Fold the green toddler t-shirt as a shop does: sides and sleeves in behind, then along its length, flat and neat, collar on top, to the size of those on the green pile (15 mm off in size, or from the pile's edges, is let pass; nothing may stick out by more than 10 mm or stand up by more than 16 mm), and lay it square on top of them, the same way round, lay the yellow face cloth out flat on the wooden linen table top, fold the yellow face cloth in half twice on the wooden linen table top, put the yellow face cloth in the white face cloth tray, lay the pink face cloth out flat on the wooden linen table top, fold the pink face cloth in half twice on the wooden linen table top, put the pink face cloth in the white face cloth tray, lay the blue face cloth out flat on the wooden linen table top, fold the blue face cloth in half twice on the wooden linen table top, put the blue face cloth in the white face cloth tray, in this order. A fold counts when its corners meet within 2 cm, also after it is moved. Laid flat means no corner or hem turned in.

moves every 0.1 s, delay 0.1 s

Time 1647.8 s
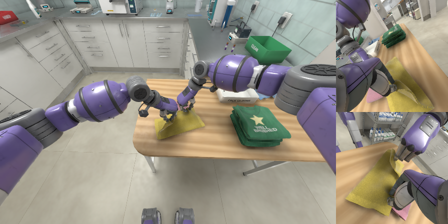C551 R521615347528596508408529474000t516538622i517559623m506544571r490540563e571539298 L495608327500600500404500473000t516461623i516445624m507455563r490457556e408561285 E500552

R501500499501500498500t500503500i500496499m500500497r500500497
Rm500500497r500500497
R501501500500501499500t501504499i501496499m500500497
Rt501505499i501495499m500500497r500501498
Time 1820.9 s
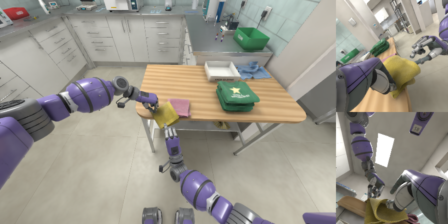C551 R491622323474500597500400500011t515528624i515565625m506543574r490540566e546604233 L475619348517598502402517487000t515459624i517450625m506455563r490457556e406555287 E500552

R505501488498501499500t500499500i499502500
R508502492498501499500t500493500i500507500 L500496501
R511502499499501500500t500498500i500502500 L501488502
R512503504t500494500i500506500 L502482503
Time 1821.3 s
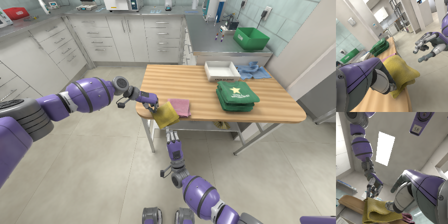C551 R494622318476503597499400503017t515524624i515570625m506543574r490540566e549605228 L475619348517599503402517487000t514459624i517450625m506455563r490457556e406554288 E500552

R513503506t500498500i500502500 L502479503
R514503506t500493500i500506500 L502479503e498487504
R513502506t501498500i500502500 L502479504e498487504
R510501509t501494500i500505500 L508483507e505491507
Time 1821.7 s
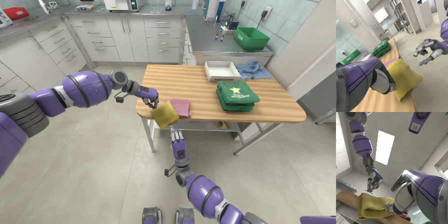C551 R499624320476503597499400503025t514519624i515575625m506543574r490540566e552604229 L476611349517599503402517487000t514460624i517450625m506455563r490457556e405550288 E500552

R508501515t500499500i500501500 L517487512i502511496e515495511
R505499519t500495500i500505500 L524490516e524497515
R504499520t500499500i500500501 L526492517t501493498i501507498m500500499r500499499e527497515
R504499520t500496500i500504500 L526492517t501497499i500502499m500500501r500500501e528497515
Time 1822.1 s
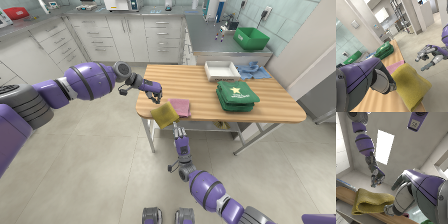C551 R503624325476503597499400503031t515515624i515579625m506543574r490540566e553604233 L482605353517599503402517487000t514459624i517450625m506455563r490457556e410547293 E500552

R504500519t500499500i500499500 L526492517t501498499i500501500m500501505r500502504e529497514
R503498515t500498501i500502500 L525496515t500498499i500499500m500501507r500503506e529499512
R501495508t500500501i500500501 L525502512m500501507r500502506e529502509
R500494501i500501500 L523508510t500495499i500501500e529504507
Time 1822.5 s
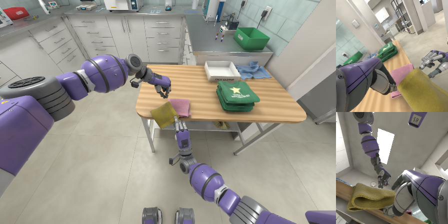C551 R504623333476503597499400503035t515512624i515581625m506543574r490540566e552603238 L493602360517599502402517487000t514461625i517450625m506456567r490459559e422546298 E500552

R500494499 L523510509t500496499i501500500m500500503r500500502
R500493498t500501499i500500499 L523510510t501495498i501501499r500500501
R500493497t500506499i500495500m500500499r500500499 L524510510t501495498i501504498m500500499r500500499
R501492496t500501499i500497500m500501500r499500500 L518513508m500500498
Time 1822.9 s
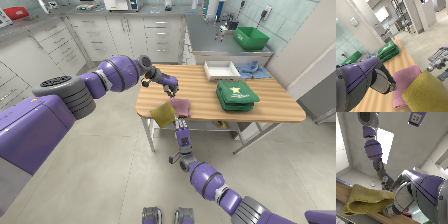C551 R504620333476504597499400504034t515513625i515581625m506543574r490540566e554603237 L503606365517599502402517487000t515460624i518448625m506456572r490459563e438549301 E500552

R500492496t500501500r499500500 L509517504i500504499m500500497r500500498
R500493497499500500500t500506500i500494500m500500499r500500499 L502522501
R499493499497500499500t500502500i500497500m500500501r501500500 L501523500
R500493500496500499500i500499500m500500501 L501518500r500499499
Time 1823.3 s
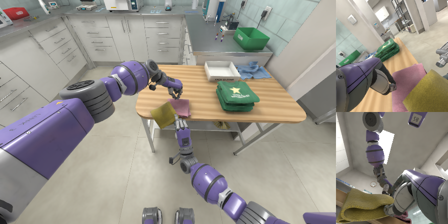C551 R504618332476504597499400504030t515516624i515577625m506544574r489540566e555603234 L507612366517599503402517487000t515459624i517448626m506456569r490459561e445551301 E500552

R500493500495500499500t500505499i500495499m500500499r500500499 L501511500500500500500
R500493500496500499500t500502500i500497500m500499500r500500501 L500505501t501494498i501509497
R500493500496500499500m500499500 L499505500t501489497i502513495m500500498r500500499
R500493500495500499500t500505500i500495500m500500499r500500499 L500505500t501488496i502514494m500500497r500499497
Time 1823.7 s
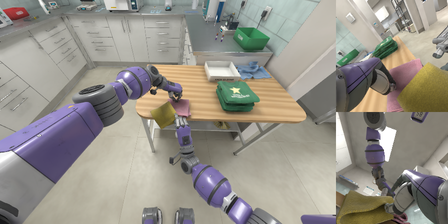C551 R504615332477511597498401510022t515520624i515572625m506543573r490540565e558603231 L507618366517598502402517487000t514459624i517449625m506456569r490458561e451554300 E500552

R500492500495500499500t500499500i500499500m500501500r499500500 L500505500m500500497
R500494500497500499500t500504499i500495499r500500499 L500504500t502488496m500500497r500499497
Rt500500501i500501500r500500501 Li500513494m500499498
Rm500500501 Lm500499498
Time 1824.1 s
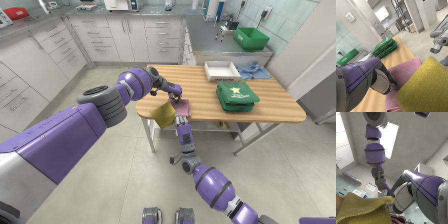C551 R504612332477517596496401516019t515522624i515569625m506544573r490540565e559603227 L507619366517598503402517487000t514458624i519450625m506456565r490457557e453554299 E500552

hold
Lr500500499
Li502514495
hold
hold
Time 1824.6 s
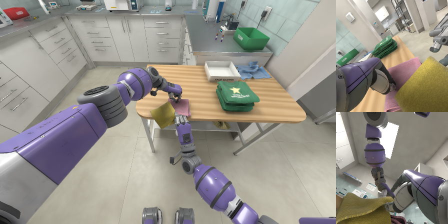C551 R504612332477517596496401516020t515522625i515571625m506544574r490540566e559603227 L507619366517598503402517487000t513459624i517450625m506455563r490457556e453554299 E500552

hold
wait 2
R500502497
R500504493501499500500
R501506491502499500500
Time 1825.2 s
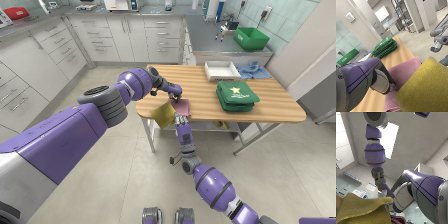C551 R504613331476516596496401516020t515522625i515571625m506544574r490540566e560603227 L507619366517598503402517487000t513459624i517451625m506455563r490457556e453554299 E500552

R502506492503500501500t500498499i500503500
R502509491504500501500
R501512490506500502500t500498500
R502515489507500502500t500496500i500503500
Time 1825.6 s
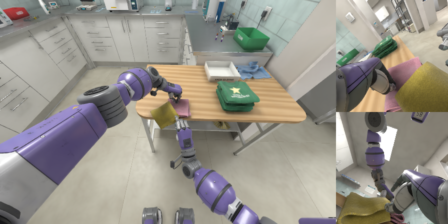C551 R505616327476512596497401511023t515521624i515573625m506544574r490540566e560603227 L507619366517598503402517487000t513459624i517451625m506455563r490457556e453554299 E500552

R502515490507500502500i500503500
R501513495t500494500i500505500
R499512500t500498500i500502500
R498511503t500494500i500506500
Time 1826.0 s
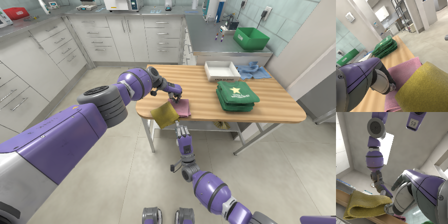C551 R505622324476504597499400504030t515515624i515578625m506544574r490540566e556604230 L507619366517598503402517487000t513459624i517451625m506455563r490457556e453554299 E500552

R499510503t500495500
R500506502
Ri500502500
R499501500
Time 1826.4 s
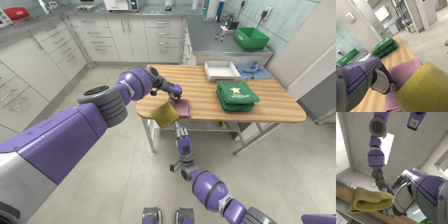C551 R505624325476504597499400504037t515511624i515583625m506544574r490540566e554604232 L507619366517598503402517487000t513459624i517451625m506455563r490457556e453554299 E500552

hold
hold
R502499507t500499500i500501500
R504498513t500498500i500502500
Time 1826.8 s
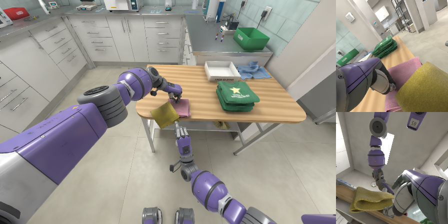C551 R505624325476504597499400504038t515510624i515583625m506544574r490540566e554604232 L507619366517598503402517487000t513459624i517451625m506455563r490457556e453554299 E500552

R505497517
R504498516t500498500
R503498513i500501500
R501498510
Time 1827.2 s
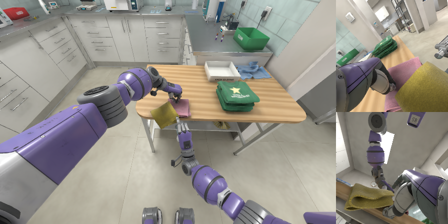C551 R506623332476504597499400504041t515508624i515585625m506544574r490540566e554603237 L507619366517598503402517487000t513459624i517451625m506455563r490457556e453554299 E500552

R501499508
R500499507i500501500
R500499507
R500499506i500499500
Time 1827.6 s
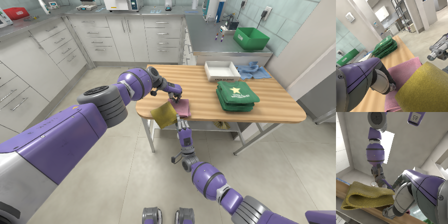C551 R507623335476504597499400504042t515508624i515586625m506544574r490540566e553603239 L507619366517598503402517487000t513459624i517451625m506455563r490457556e453554299 E500552

R501497504i500499500e503499505
R500495502t500502500i500498500e504499502
R500494501t500505500i500495500m500500499r500500499e504500499
R500495499t500502500i500498500m499500500r501500500
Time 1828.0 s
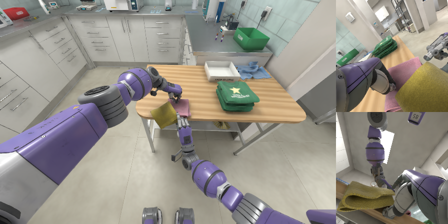C551 R507621336476504597499400504039t515509624i515584625m506544574r490540566e554603240 L507619366517598503402517487000t513459624i517451625m506455563r490457556e453554299 E500552

R500496498t500503500i500496500m499500500r500500499
R500496496t500501500i499500500m500500501r500500501
R500497495i500501500
R500497495t500501500i500501500
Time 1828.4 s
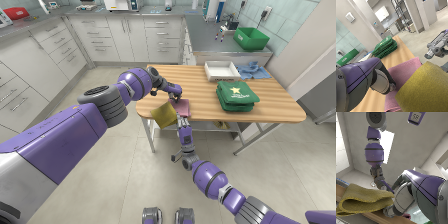C551 R507619335476504597499400504036t515512624i515581625m506544574r490540566e555603238 L507619366517598503402517487000t513459624i517451625m506455563r490457556e453554299 E500552

R499497496501501500500i500499500
R499497496t500501500i500498500
R499496496t500504500i500495500m500500499r500500499
R500496496t500502500i500498500
